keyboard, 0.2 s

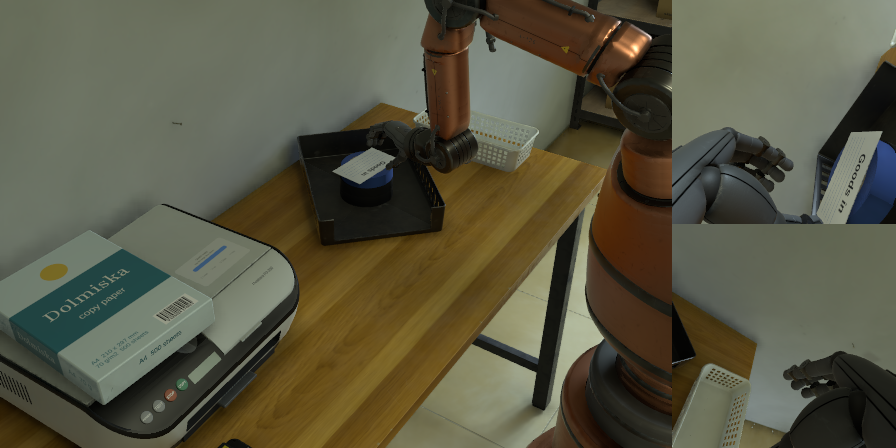R 274 669 1587, 0 100 0, -47 0 88, 81, tips 13 -10 103, 18 89 104, 3 90 105, -11 90 102. L 70 816 1382, -45 81 37, 34 54 -77, 44, tips 12 -11 105, 17 -68 106, 3 -68 106, -10 -66 103. Camera 962, -2 58 81, 100 3 0

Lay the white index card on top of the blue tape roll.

L> d6 r21 s10 z37 thumb 0 9 -1 index 0 -9 -1 middle 0 -9 0 ring -1 -10 -1
